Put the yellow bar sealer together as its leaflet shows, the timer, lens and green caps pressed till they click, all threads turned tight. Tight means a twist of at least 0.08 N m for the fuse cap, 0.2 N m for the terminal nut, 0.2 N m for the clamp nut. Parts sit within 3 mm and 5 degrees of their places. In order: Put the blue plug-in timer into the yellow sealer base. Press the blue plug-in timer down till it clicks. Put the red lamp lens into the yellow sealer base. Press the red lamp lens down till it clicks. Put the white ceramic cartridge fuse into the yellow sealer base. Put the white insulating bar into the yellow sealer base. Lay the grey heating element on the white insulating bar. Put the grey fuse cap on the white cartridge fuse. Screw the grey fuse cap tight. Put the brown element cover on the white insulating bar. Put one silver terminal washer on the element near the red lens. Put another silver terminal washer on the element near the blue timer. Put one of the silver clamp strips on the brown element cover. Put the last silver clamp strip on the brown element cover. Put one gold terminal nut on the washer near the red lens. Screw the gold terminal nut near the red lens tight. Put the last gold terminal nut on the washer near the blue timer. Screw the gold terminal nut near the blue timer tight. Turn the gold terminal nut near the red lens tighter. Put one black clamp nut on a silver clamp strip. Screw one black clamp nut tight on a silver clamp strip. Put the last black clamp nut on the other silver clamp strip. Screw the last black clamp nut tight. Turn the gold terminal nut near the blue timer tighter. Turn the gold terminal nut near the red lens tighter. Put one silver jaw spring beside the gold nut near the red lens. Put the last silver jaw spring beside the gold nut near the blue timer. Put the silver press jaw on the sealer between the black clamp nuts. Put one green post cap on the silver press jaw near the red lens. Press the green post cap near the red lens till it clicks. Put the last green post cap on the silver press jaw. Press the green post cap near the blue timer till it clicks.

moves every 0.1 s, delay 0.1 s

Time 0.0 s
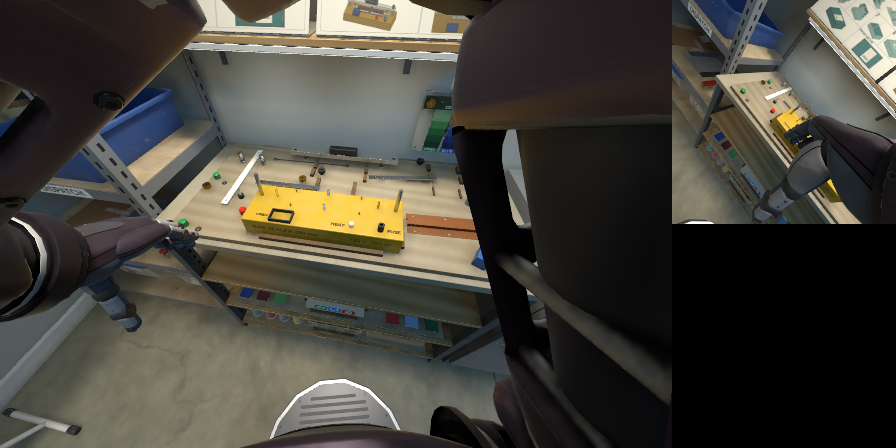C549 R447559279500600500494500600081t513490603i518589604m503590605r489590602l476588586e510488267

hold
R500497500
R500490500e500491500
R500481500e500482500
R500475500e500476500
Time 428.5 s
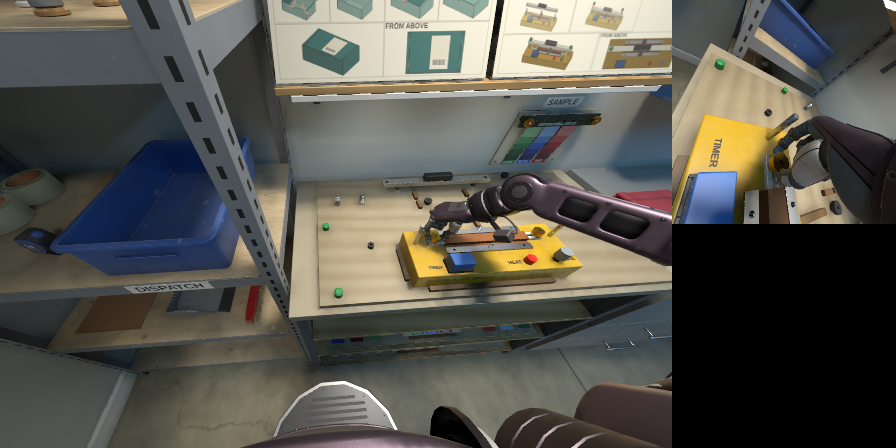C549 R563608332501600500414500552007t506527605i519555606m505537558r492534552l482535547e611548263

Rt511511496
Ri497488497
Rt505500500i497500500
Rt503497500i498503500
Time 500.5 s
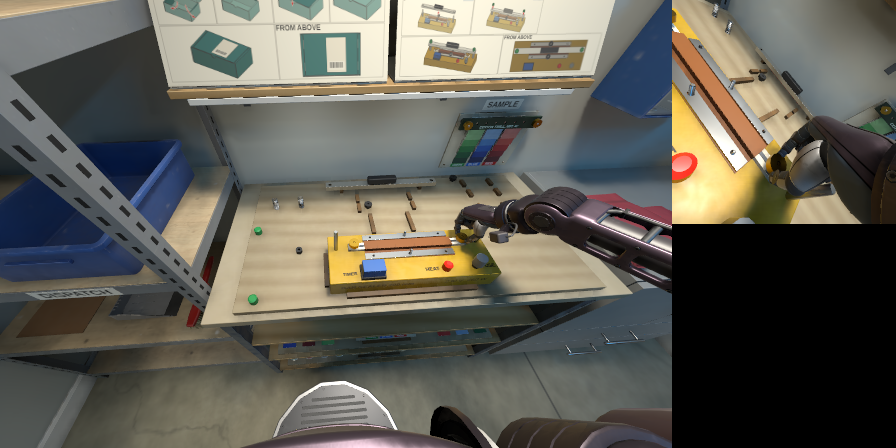C549 R580608332501600500469500595010t511524604i514553606m505538552r492536547l482535543e615552251

hold
Rt507517495i502483494
Rt499500500i501500500
Rt500498500i500502500
Rt500496500i500504500
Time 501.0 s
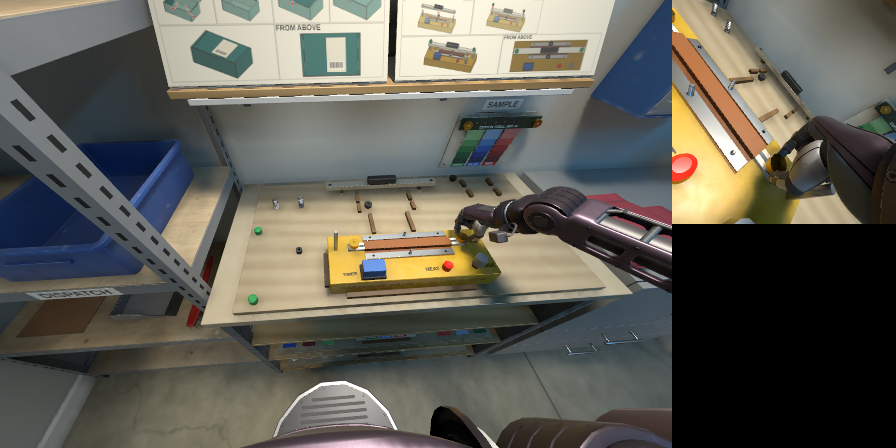C549 R580608332501600500469500595012t510522605i514555606m505538552r492536547l482535543e615552251

Rt501493499i499507499m500499502r500500501l500500501
Rt502494500i499507499m500500505r500497503l501498502
Rt502497500i499504499m500500505r500498505l500498504
Rt501500500i499501500m500500505r500499503l500499503
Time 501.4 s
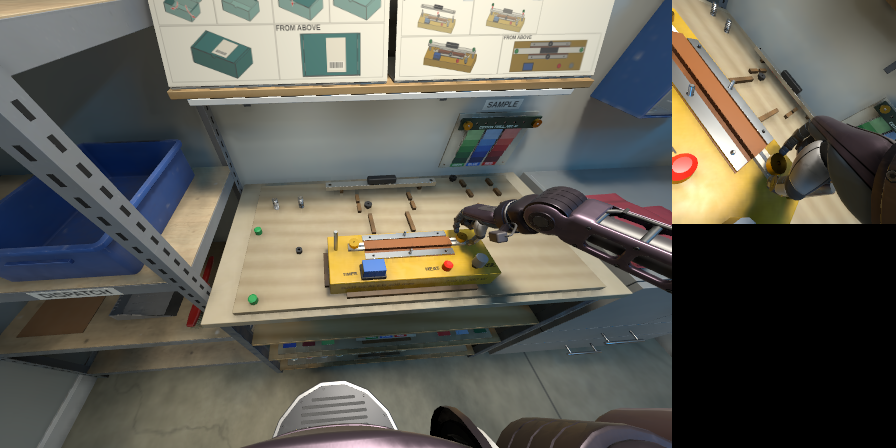C549 R580608332501600500470500595021t512516604i513562605m505537555r492534549l482534544e615552251

Rm500500505r500500502l500500502
R499500500t500501500m500499504r500500502l501500504
Ri500499500m500500502
Rm500500501r500500502l501499502
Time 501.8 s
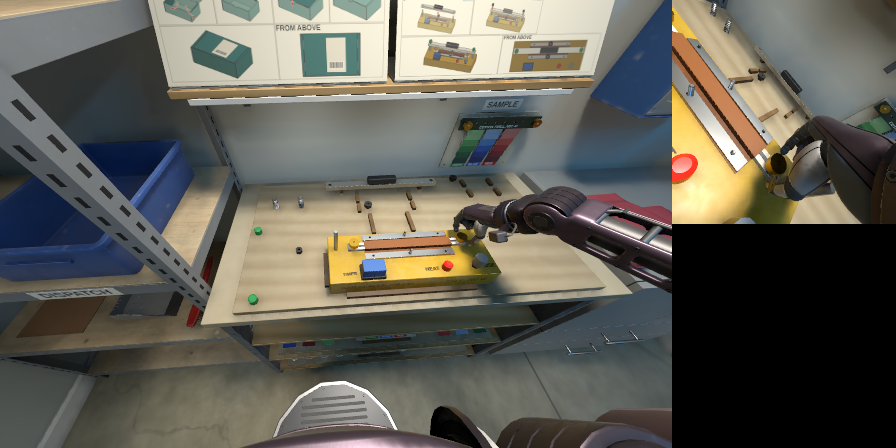C549 R580608333501600500470500595020t512517604i512562605m505537561r492534552l482533548e615552251

R499500499500496500500m500500501r500500502l500500501
R499500499500488500500
R499500500500482500500
R498499500500480500500r500500501
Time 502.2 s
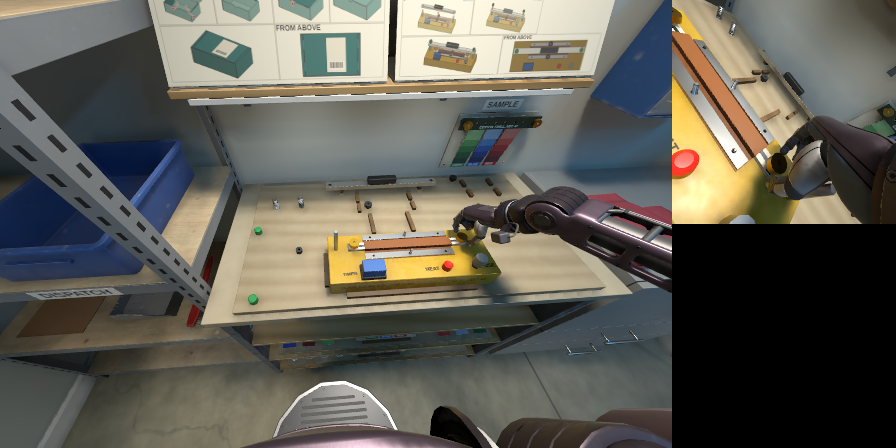C549 R580609332501600500461500592020t512517604i513562605m505537562r492533555l482533550e615552251

R498499500500480500500
R499499499500480500500
R499500500500480500500
R499500500500480499500
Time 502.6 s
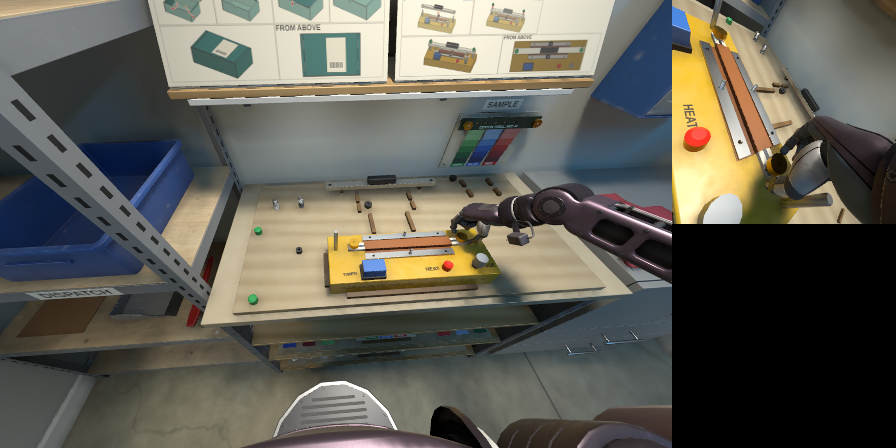C549 R580608332500600500437500578020t512517604i513562605m505537562r492533555l482533550e615553254

R498500500500480499500
R498499499500479500500
R498499499500479500500
R499499500500480500500
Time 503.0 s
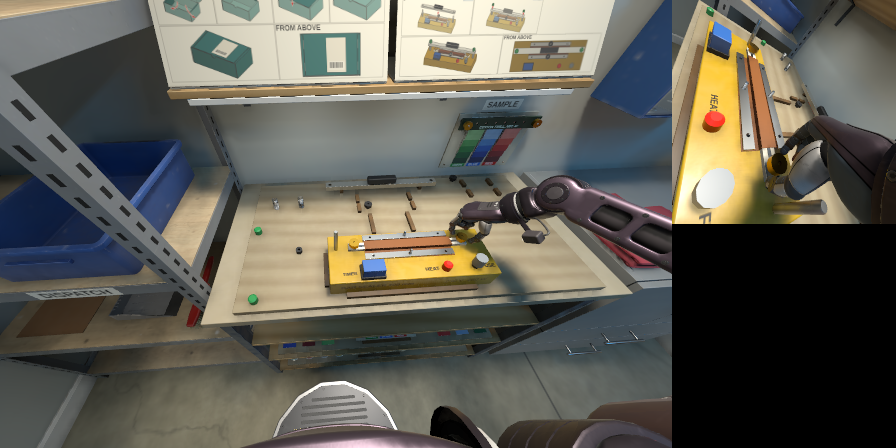C549 R580608332500600500418500558020t512517604i513562605m505537562r492533555l482533550e613553258

R499500500500480500500
R499500499500480500500
R499500499500484500500
R499499499500492499500
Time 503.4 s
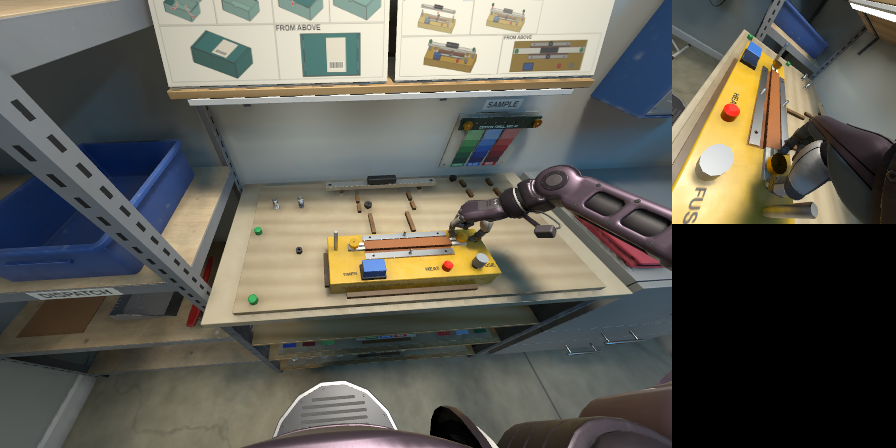C549 R580608332500600501406500534020t512517604i513562605m505537562r492533555l482533550e612553263

hold
hold
R499499500500500500500
hold
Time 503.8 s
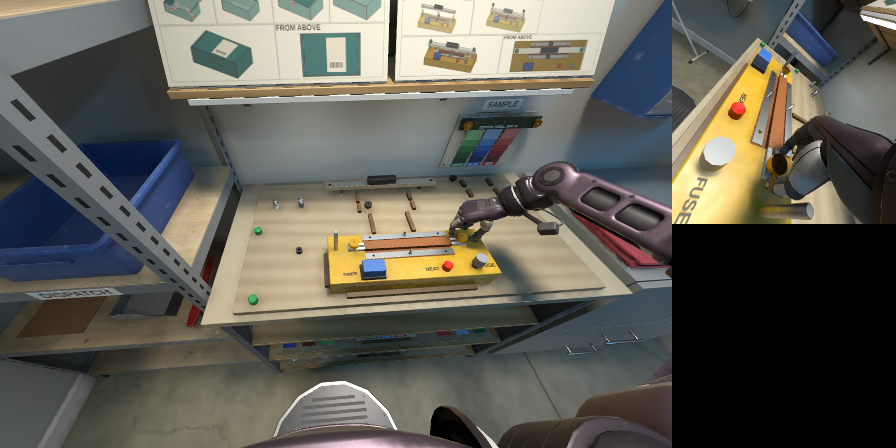C549 R580608332501600501404501530020t512517604i513562605m505537562r492533555l482533550e611553264

hold
R499500499t500504500i500495500
R499500499499500501500
R499500499t500504500i500495500
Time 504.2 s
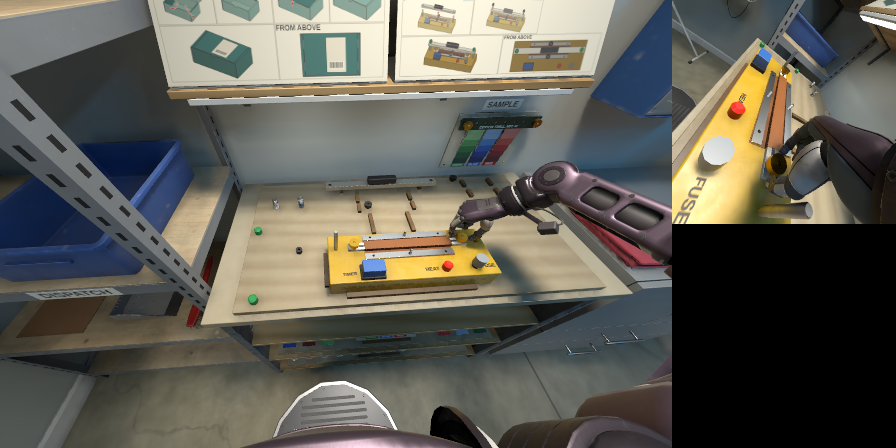C549 R580608332501600500404500529017t512519604i513560605m505537562r492533555l482533550e611553264

Rt500504500i500495500
Ri500495500
Rt500504500i500495500
Rt501506499i501493498
